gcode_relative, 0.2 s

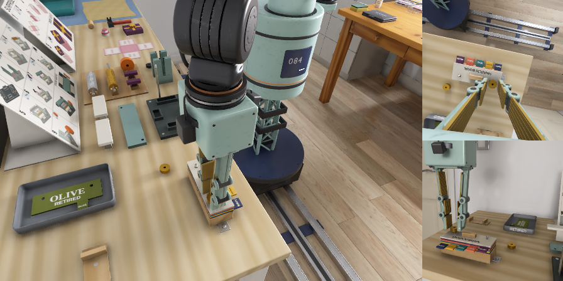R 617 -559 92, 0 0 -100, 100 6 0, 33. Camera 933 -697 552, -68 28 -68, 38 93 1

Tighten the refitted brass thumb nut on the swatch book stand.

G91 G1 X0.0 Y0.1 Z-4.2 A0.0 B0.0 C6.9 S33.2
